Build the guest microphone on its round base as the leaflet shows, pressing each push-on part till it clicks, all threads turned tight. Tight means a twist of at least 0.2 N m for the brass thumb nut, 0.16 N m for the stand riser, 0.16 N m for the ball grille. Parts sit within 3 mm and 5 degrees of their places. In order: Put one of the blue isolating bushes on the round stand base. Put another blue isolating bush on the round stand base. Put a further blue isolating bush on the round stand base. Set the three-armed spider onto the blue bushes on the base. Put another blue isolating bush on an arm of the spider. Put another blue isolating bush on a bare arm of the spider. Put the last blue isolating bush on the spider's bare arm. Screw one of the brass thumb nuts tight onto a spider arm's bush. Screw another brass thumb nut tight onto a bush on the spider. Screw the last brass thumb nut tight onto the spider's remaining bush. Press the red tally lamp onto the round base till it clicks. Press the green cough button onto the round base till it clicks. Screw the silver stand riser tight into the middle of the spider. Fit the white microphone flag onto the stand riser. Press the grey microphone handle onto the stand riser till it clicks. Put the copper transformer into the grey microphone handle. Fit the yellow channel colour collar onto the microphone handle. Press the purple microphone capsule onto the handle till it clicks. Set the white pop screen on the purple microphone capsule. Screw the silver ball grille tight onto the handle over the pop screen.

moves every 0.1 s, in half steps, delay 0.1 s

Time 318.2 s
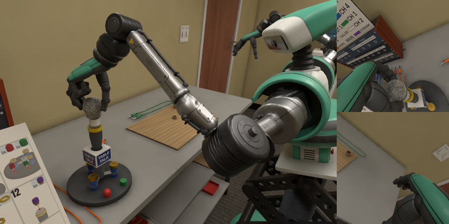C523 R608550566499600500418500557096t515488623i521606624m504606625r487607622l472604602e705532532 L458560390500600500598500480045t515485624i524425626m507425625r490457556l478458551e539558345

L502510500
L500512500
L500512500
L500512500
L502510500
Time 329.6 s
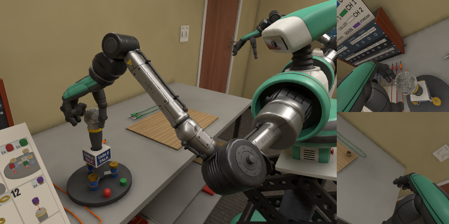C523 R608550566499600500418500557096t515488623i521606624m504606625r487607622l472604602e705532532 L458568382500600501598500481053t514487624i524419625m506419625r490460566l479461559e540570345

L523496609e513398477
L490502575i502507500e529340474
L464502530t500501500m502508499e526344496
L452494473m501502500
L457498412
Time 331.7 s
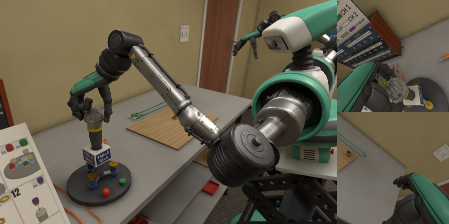C523 R608550566499600500418499557096t515488623i521606624m504606625r487607622l472604602e705533532 L458568390500600500598500480053t515487625i524419625m507420625r490460566l479461559e541562343

Lt500496500i500499500m500499500
Lt501488498i499505499m500505499r500500499
Lt502476494i498512498m499511497r500500497l500500497
L500498500500506500500t503467490i498519497m499517495
L500498500500516500500r500500497
L500498500500526500500t502467490i498520496m500517495r500500497l501499498
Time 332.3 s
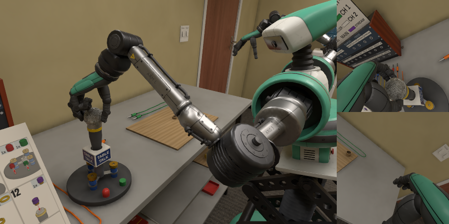C523 R608550566499600500418500557096t515488623i521606624m504606625r487607622l472604602e705533532 L458568390500600499598500479044t515482624i524422625m506424625r490460564l479461557e541562343

L500498500500530500500l501499498
L500498502500530500500t499467490r500500497l501499498
L500498502500530500500t497466490m501515496r500500497l500500498
L502498500500490500500
Lt496466489r500499497l500500498
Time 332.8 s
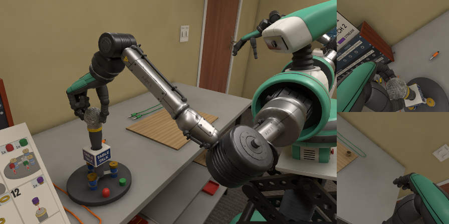C523 R608550566499600500418499557096t515488623i521606624m504606625r487607622l472604602e705533532 L458568390500600499590499456043t519482624i523422625m505425625r490460560l479460554e541563343

hold
hold
Lt501467490m500516495r499499499l500499499
L500498500500510500500
L500500500500526500500
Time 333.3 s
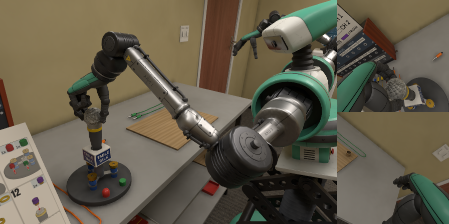C523 R608550566499600500418500557096t515488623i521606624m504606625r487607622l472604602e705533532 L458568390500600499594500465043t515482624i524423625m506424625r490458557l479459552e541564344

L500500500500536500500r500499499l500499499
L500498500500536500500
L500500500500496500500t496466489i499519496r500499499
hold
hold
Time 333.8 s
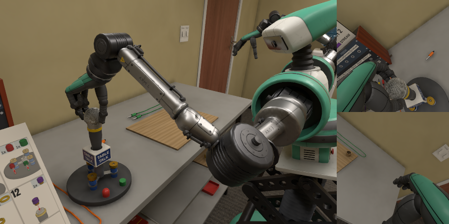C523 R608550566499600500418499557096t515488623i521606624m504606625r487607622l472604602e705533532 L458568390500600499589499454043t517482624i524423625m506425625r490457556l478458551e541562343

hold
hold
Lt497473493i498515498m500512497
Lt499489498i499506499m500505499
Lt501500500i500499500m500499500
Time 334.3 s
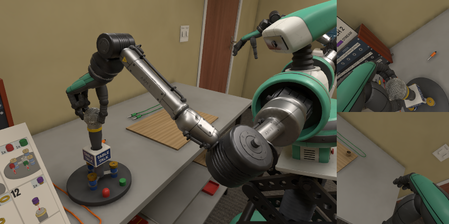C523 R608550566499600500418500557096t515488623i521606624m504606625r487607622l472604602e705533532 L458568390500600499589499454043t515482624i525423625m506425625r490457556l478458551e541563344

Lt501501500i500499500
Lt501501500i500498500m500498500
L500496500t500502500i500498500m500498500
L500482500t500505500i500495500m500495500r500500501l500501501
Re500500500 L502464500t499511500i499490500m500490500r500501504l500502504e521426485
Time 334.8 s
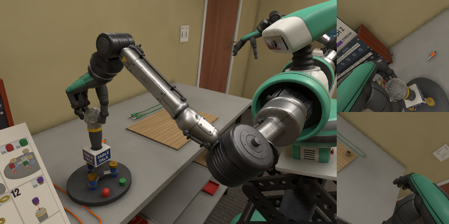C523 R608550566499600500418500557096t515488623i521606624m504606625r487607622l472604602e705533532 L458567390500600499589499454050t516485624i525420625m506422625r490457556l478458551e541563343

L504440506500504500500t499508500i499493500m500492500l500501503e529392490
L509426521500510500500t499504500i499497500r500502507l501502505
L521428551500520500500i500501500m501499500r500500504l500500503
L533446576502528500500r500500504l500500503
L537454578502526500500i500501500r500500502l500500502
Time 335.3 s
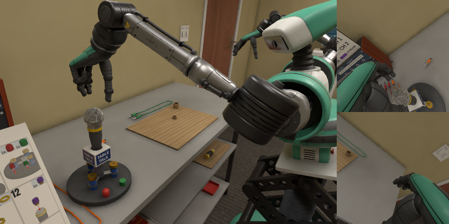C523 R609550566499600500418499557096t515488623i521606624m504606625r487607622l472604602e705533532 L461552397501600499583499445066t515493625i524413625m506413625r490459563l478460556e546539343

L534456566502520500500r500501503
L527472544502512500500r500500502
L516492525r500501501l501500501
L507500510
hold
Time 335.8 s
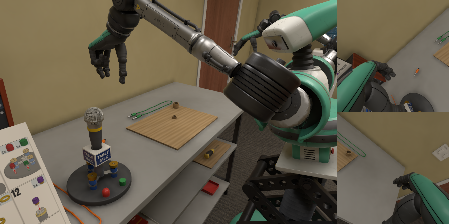C523 R609550566499600500418500557096t515488623i521606624m504606625r487607622l472604602e705533532 L468545410501600499576499435065t515493625i524413625m507413625r490460566l479460558e546530347

Ll500501501
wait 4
L500498498
hold
hold
hold
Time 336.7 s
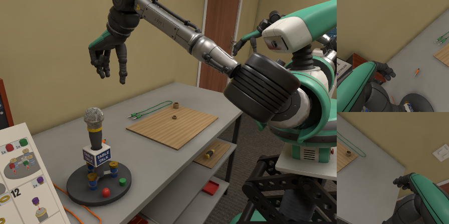C523 R608550566499600500418500557096t515488623i521606624m504606625r487607622l472604602e705533532 L468545410501600500576499435065t515493625i524413625m507413625r490460566l479461560e546530347

hold
hold
L502500500
hold
hold
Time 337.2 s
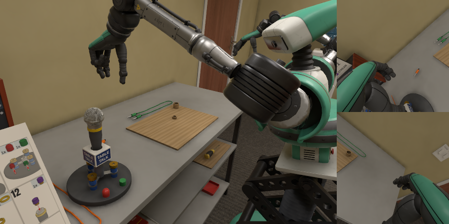C523 R608550566499600500418500557096t515488623i521606624m504606625r487607622l472604602e705533532 L468545410501600500576499435065t515493625i524413625m507413625r490460566l479461560e546530347

hold
hold
hold
hold
hold
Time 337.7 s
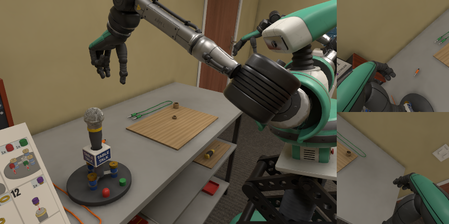C523 R608550566499600500418500557096t515488623i521606624m504606625r487607622l472604602e705533532 L468545410501600500576499435065t515493625i524413625m507413625r490460566l479461560e546531347

done
